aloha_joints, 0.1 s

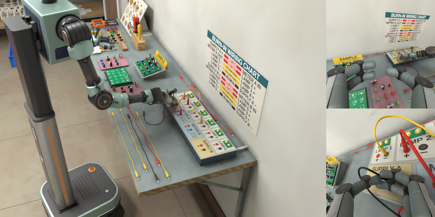R joints 3 9 75 52 -34 76, 596 -224 79, 75 35 -57, 0 -86 -52, 0, tips 0 -7 129, 12 6 130, -12 -2 128. L joints -32 21 139 48 -38 60, 424 147 323, 77 -54 -33, -57 -82 0, 18, tips 0 18 130, 12 -17 130, -12 -17 130. Torso joints 870. Base. Camera -381 -1540 1197, 46 67 -59, 82 -57 0
[-0.555, 0.368, 2.422, 0.836, -0.670, 1.042, 0.14, 0.000, 0.018, 0.130, 0.012, -0.017, 0.130, -0.012, -0.017, 0.130, 0.054, 0.157, 1.315, 0.899, -0.593, 1.321, 0.00, 0.000, -0.007, 0.129, 0.012, 0.006, 0.130, -0.012, -0.002, 0.128, 0.870, 0.000, 0.000, 0.000]

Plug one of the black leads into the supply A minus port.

[-0.554, 0.366, 2.421, 0.836, -0.671, 1.040, 0.15, 0.000, 0.019, 0.129, 0.012, -0.017, 0.131, -0.012, -0.017, 0.131, 0.055, 0.159, 1.314, 0.896, -0.593, 1.322, 0.10, 0.000, -0.018, 0.131, 0.012, 0.017, 0.131, -0.012, 0.012, 0.129, 0.870, 0.000, 0.000, 0.000]
